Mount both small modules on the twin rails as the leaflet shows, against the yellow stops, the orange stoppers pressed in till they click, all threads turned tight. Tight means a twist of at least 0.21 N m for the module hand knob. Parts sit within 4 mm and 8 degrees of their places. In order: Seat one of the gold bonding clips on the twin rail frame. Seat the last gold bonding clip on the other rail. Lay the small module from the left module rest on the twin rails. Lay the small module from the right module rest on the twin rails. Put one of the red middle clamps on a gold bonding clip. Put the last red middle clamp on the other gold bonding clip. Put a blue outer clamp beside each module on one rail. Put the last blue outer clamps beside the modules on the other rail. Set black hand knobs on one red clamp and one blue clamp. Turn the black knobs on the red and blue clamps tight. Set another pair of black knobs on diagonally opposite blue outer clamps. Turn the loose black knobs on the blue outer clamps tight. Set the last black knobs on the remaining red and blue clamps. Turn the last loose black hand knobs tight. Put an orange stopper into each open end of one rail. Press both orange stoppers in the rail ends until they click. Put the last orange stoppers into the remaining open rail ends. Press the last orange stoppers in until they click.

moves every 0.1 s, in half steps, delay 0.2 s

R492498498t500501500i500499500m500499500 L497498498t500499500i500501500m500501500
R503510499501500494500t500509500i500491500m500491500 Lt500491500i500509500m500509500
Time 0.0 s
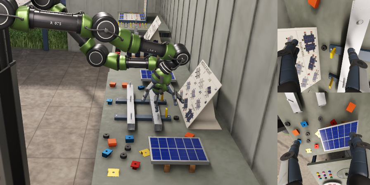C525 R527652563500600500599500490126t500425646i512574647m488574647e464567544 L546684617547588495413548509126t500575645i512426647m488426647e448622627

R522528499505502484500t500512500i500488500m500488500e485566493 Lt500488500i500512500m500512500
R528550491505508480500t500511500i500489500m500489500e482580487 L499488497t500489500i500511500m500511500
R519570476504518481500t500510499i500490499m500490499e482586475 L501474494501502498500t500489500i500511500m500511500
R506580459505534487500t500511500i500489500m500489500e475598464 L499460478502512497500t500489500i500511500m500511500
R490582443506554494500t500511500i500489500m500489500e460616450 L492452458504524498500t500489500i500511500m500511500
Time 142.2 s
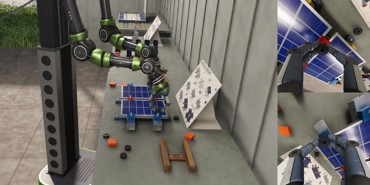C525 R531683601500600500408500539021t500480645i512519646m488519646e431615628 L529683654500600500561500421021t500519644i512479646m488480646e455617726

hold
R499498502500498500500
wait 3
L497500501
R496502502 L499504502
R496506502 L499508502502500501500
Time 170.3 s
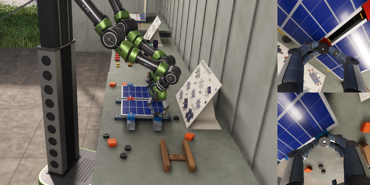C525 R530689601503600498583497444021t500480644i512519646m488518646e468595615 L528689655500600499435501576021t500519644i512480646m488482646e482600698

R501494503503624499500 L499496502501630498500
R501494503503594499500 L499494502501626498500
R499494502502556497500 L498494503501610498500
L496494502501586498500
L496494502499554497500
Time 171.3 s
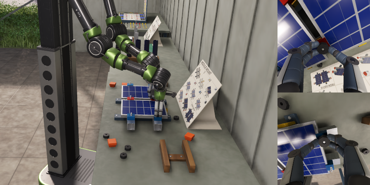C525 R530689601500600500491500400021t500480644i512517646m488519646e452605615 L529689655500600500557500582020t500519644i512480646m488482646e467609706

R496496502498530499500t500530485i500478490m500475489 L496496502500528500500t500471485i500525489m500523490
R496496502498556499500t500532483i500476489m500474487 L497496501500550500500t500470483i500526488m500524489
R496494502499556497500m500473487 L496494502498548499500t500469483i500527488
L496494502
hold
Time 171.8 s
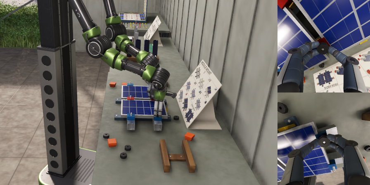C525 R530689601499600500478500403020t500481644i512516646m488519646e450607616 L529689655499600501566500575020t500518644i512480646m488482646e465610708

hold
R495494504500502500500
hold
hold
hold
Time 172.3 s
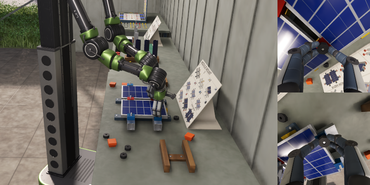C525 R531689601500600500464500407020t500481644i512516646m488520646e447608617 L529689655500600500575500567019t500518644i512481646m488482646e464611709

R496496502500500500500 L496498502500500500500
Lm500525488
hold
Rm500471487
Rt500520492i500486495m500482493 L496496502t500481492i500516494m500515494
R495496504498502499500t500503499i500497499m500497499 L496494502498502499500t500497499i500503499m500503499
Rt500499500i500501500m500501500 L496494502498504499500t500501500i500499500m500499500
R493496503t500498500i500502500m500502500 Lt500502500i500498500m500498500
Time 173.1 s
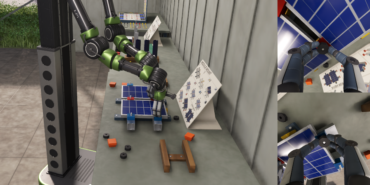C525 R531689601499600501464500407020t500481644i512516646m488520646e447608617 L529689655499600501574500567020t500519644i512480646m488482645e464611709

Rt500497500i500503500m500503500 Lt500503500i500497500m500497500
Rt500494500i500508500m500506500 Lt500506500i500494500m500493500
Rt500483500i500519499m500514500 L499498502498500499500t500516500i500486500m500483500
Rt500478501i500529499m500519500 Lt500521500i500481500m500475500
Rt500484501i500519500 Li500484500m500482500
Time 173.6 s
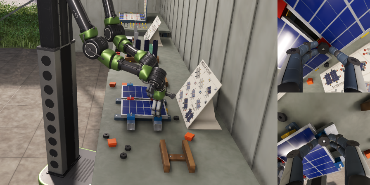C525 R530688601499600500464500407029t500476644i512521647m488524647e447608617 L528688655500600501575500566029t500523645i512477646m488478646e464611709

Ri500509500 Lt500509500m500491500
hold
hold
hold
hold
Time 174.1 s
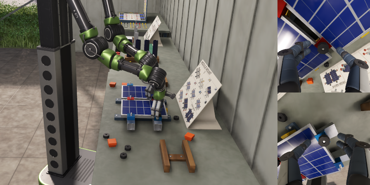C525 R530689601500600500464500407069t500457646i512544646m488542647e447608617 L529689655500600500575500566069t500543645i512458646m488457646e464611709

R499490502499498497500 L498494503498494499500
R501472498498490492500 L501480503494480494500
R500456493493470484500 L504470505486456489500
R496452484487440476500 L509466505476424486500
R489460475479410469500 L514470508469396486500
R481474470473390472500 L519476507466376491500
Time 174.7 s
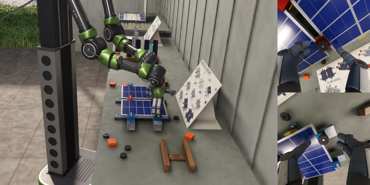C525 R531684600505600498473500404069t500457646i512544646m488542647e445609617 L529685655504600496564501577069t500543645i512457646m488457646e463612710

R475486468466378479500 L522482506466366498500
R467496469462374489500 L522486506468364507500
R460502469459372499500 L524488507470362515500
R454504472457372505500 L524488507473364521500
R448504474456372511500 L524490507474362524500
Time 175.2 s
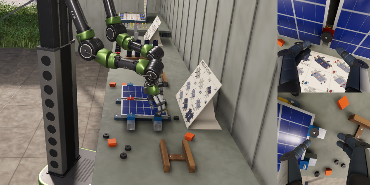C525 R527680593528596491550477416069t500457646i512544646m488542647e441611618 L533681655519597482480521596069t500543645i512457646m488457646e467611711

R444504473456372515500 L522490506476364528500
R439504473456374518500 L522492506478362529500
R435504475457374521500 L523492504481362528500
R433504476460372525500 L523492504485362528500
R431506479464372530500 L523494504489362531500
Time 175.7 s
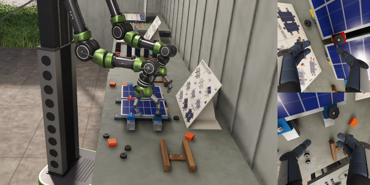C525 R514681586530595488595471509069t500457646i512544646m488542647e433614624 L540680656519597485404521518069t500543645i512457646m488457646e477608712

R425508481471372534500 L523494504491362530500
R423512484477372535500 L523496504495360527500
R420518485485370537500 L520496505496360526500
R419526487492370537500 L521496503498360522500
R419534487497372533500 L521496503500360519500
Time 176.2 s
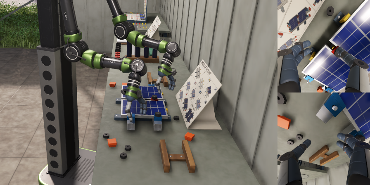C525 R501683582519598491557496582069t500457646i512544646m488542647e420617629 L544679657510599494426503433069t500543645i512457646m488457646e479608716

R423546489501376526500 L521498503503362514500
R434554489502390520500 L520498502502372508500
R454562491502420513500 L515500502500392504500
R475558495500452504500 L512500500499422502500
R489538498500478500500 L506500501498456499500
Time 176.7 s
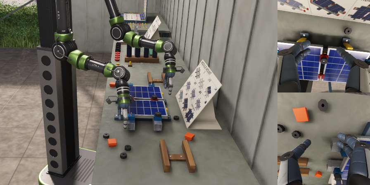C525 R485693580501600500473500596069t500457646i512544646m488542647e405618635 L549679658500600500515500401069t500543645i512457646m488457646e473611719

hold
R497504501
L497498501500498500500
hold
hold
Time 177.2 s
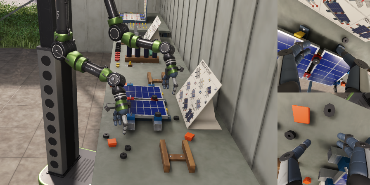C525 R483699579500600500459500591069t500457646i512544646m488542647e403618636 L550679658500600500541500409069t500543645i512457646m488457646e470612720

R499498502
B504494500
B513483500
B523471500
B530462500
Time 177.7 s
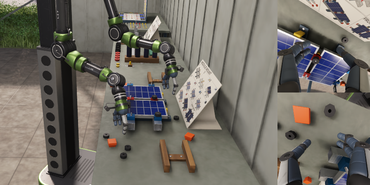C525 R483698578500600500459500591069t500457646i512544646m488542647e403618635 L551679657500600499541499409069t500543645i512457646m488457646e471612719

R504508486502500501500 B532458500
R502504492 B530461500
B524469500
B514482500
hold
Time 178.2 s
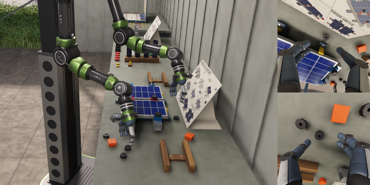C525 R493700551500600501459499591069t500456646i512544646m488542647e413618609 L561680629500600501541501409069t500543645i512457646m488457646e480612693

hold
hold
hold
hold
hold
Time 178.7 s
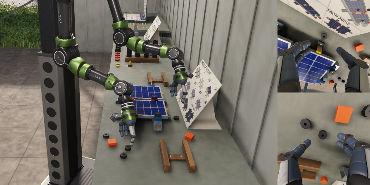C525 R492698553500600500459501591069t500456646i512544646m488542647e412618608 L560678631500600499542499409069t500543645i512457646m488457646e480613692

hold
hold
hold
hold
hold
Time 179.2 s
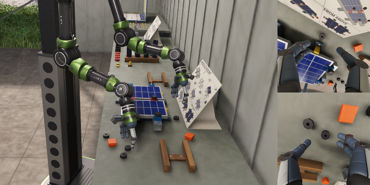C525 R493699550500600500459500591069t500456646i512544646m488542647e413618607 L561679629500600500541500409069t500543645i512457646m488457646e481612692

hold
R500510500500494500500 L499526502
R498520503500488500500 L497554505
R497530505500486500500 L496590507
R496538507500488500500 L496612507
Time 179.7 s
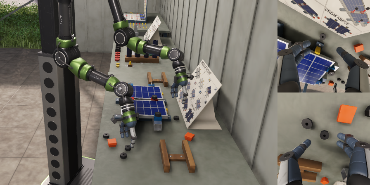C525 R493700551500600500457500590069t500456646i512544646m488542647e413618607 L560681630500600500541500409069t500543645i512457646m488457646e481612692

R499540506 L497620505
R500538504 L498612503
R500530500 L499586502
R500520500 L499558502
L496530502
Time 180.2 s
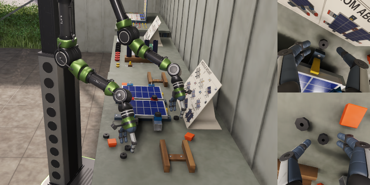C525 R493708552500600500452500588069t500456646i512544646m488542647e415618606 L560706630500600500541500409069t500543645i512457646m488457646e489608687

hold
hold
hold
hold
hold
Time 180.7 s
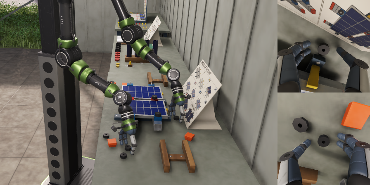C525 R493710552500600500452500588069t500456646i512544646m488542647e415618606 L560710630500600500541500409069t500543645i512457646m488457646e491606685

Rt500508500i500491500m500492500 Lt500491500i500509500m500509500
Rt500512500i500488500m500488500 Lt500488500i500512500m500512500
Rt500512500i500488500m500488500 Lt500488500i500512500m500512500
Rt500512500i500488500m500488500 Lt500488500i500512500m500512500
Rt500512500i500488500m500488500 Lt500489500i500512500m500512500
Rt500512500i500488500m500488500 Lt500489500i500512500m500512500
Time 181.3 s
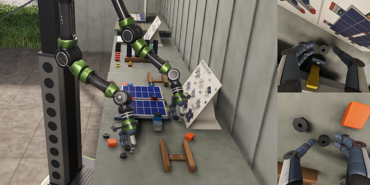C525 R493710552500600500452500588048t500468646i512533646m488532647e415618606 L560710630500600500541500409047t500532645i512468646m488468646e491606685

Rt500508500i500488500m500489500 Li500508500m500508500
Rt500505498i500497499m500496499 Lt500496499i500503499m500503499
Rt500510496i500493497m500493497 Lt500491497i500507498m500506498
Rt500517493i500489496m500490496 Lt500485494i500511496m500511496
Ri500487496m500489496 Lt500485494i500512496m500512496
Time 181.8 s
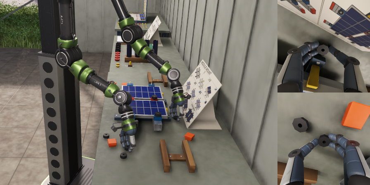C525 R493710552500600500452500588023t500480645i512521646m488519646e415618606 L560710630500600500541500409025t500521645i512480646m488479646e491606685

Rm500489496 Lt500485495i500513496m500513496
Ri500486496 Lt500486495
hold
hold
R497486501 L499476502
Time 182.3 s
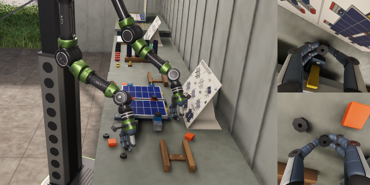C525 R493710552500600500452500588021t500481644i512521646m488519646e415618606 L560710630500600500541500409022t500519644i512480646m488479646e491606685

R497470501 L498450503
R497446501 L501414510500498500500
R499426502 L504386524500496500500
R499408502 L513374548500490500500
R499398502 L520380575500484500500
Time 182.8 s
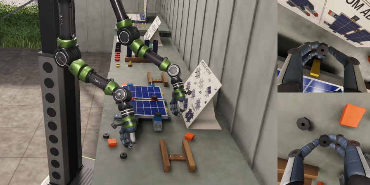C525 R493702552500600500452500588021t500481644i512521646m488519646e413618608 L560698631500600500542500409022t500519644i512480646m488479646e484611690

R499398502 L531402600500476500500
R499406502 L535430612502474501500
R499424502 L533460604502476501500
R498444499 L526482581502482501500
R498466499 L515494549
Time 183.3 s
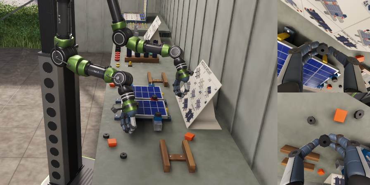C525 R493684552500600500452500588021t500481644i512521646m488519646e410618610 L566679648500600500554499416022t500519644i512480646m488479646e478614698

hold
L500500507500498500500
hold
hold
hold
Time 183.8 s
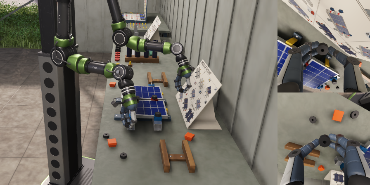C525 R493678552500600500452500588021t500481644i512521646m488519646e409618610 L569678657500600500559500419022t500519644i512480646m488479646e477615701

L497498501 B498497500
B491490500
B482480500
B473470500
B466461501
B460455501
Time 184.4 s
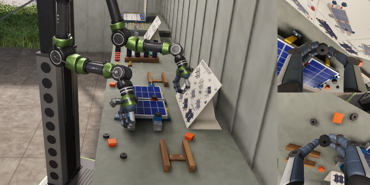C525 R488678549499600500452500588021t500481644i512521646m488519646e400618605 L563679654499600499559500419022t500519644i512480646m488479646e468615696

Ri500486495 B458453500
R500500500 B459454500
B462457501
Lt500492498i500509497m500509497 B468463501
B475471500
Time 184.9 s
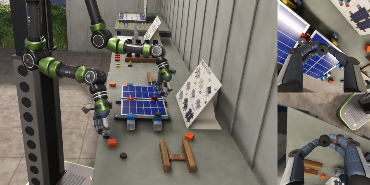C525 R461678533500600500452500588021t500481644i512521646m488519646e378618592 L537678638500600500559500419022t500519644i512480646m488479646e446615683

B483481500
Li500508497
hold
hold
hold
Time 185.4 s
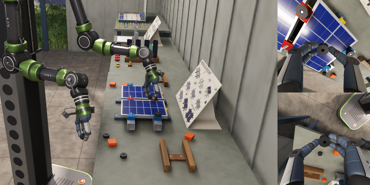C525 R446678524500600501451500587021t500481644i512521646m488519646e363618582 L521678629500600500560500420023t500520645i512481646m488480646e431614674

hold
hold
hold
hold
hold
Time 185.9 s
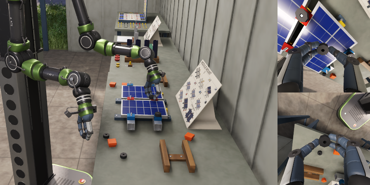C525 R447678525500600500451500587021t500481644i512521646m488519646e363618583 L523678630500600500559500420023t500520645i512481646m488480646e431615674

hold
hold
Rt500513496i500485495
hold
R502496508500496500500 L498494508500498500500
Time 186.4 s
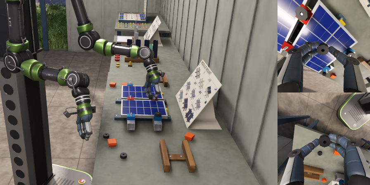C525 R447678525500600500451500587021t500481644i512521646m488519646e363618583 L523678630500600500559500420023t500520645i512481646m488480646e431615674

R513490524500490500500 L498488522500492500500
R532484552500478500500 L502486550500482500500
R555484584500466500500 L505486585500470500500
R570488612500454500500 L508490615500458500500
R582492628501446498500 L507492632500450500500
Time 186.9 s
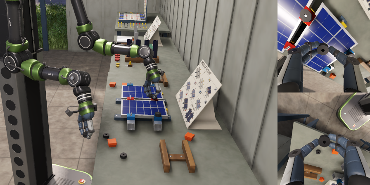C525 R451677530500600500445500583021t500481645i512520646m488518646e363618582 L523677635500600500564500423023t500520645i512481646m488480646e429615676

R587496636501444498500 L508496642501448498500
R588498637501442498500 L507498644501446498500t500489497
R588500637501442498500 L509500645500446500500t500487495i500509497m500510497
R588502637503442499500 L509502645500446500500t500486495i500511497m500512497
R588504637503442499500 L509504645502448501500t500485494i500512496m500512496
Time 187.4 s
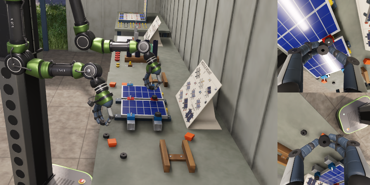C525 R466676554500600499420500560021t500481645i512520646m488518646e367618579 L524676660500600499585500448023t500520645i512481646m488480646e424617681

R588506637503442499500 L509508645503448499500m500513496
R588510634501442498500 L508512642503448499500
R585514630501444498500 L508516635503450499500
R574522614501452498500 L506522615502458501500
R554530586503464499500 L503528581502470501500
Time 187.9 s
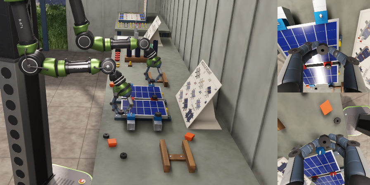C525 R487677586500600499402500517021t500481645i512520646m488518646e385617580 L527678694500600499599500488022t500519644i512481646m488480646e424617686

R532530552503478499500t500514495i500485494m500490497 L499528548500482500500
R514520523 L499516521501490498500t500488496i500511497m500512496
R503508507501496498500 Lt500491497i500508497m500509497
hold
hold
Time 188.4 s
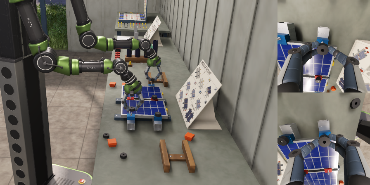C525 R496683600500600500400500497021t500481645i512520646m488518646e394616582 L528683708500600499600500506022t500519644i512481646m488480646e426616688

Li500508498
hold
hold
hold
L497498498
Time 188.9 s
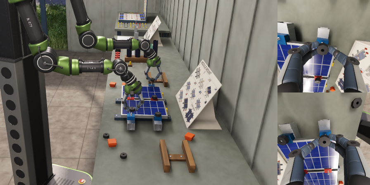C525 R496683600500600500400500496021t500481645i512520646m488518646e394616582 L528683708500600500600500507023t500520644i512480646m488480646e426616688

R496498495 L496498495
hold
hold
hold
hold
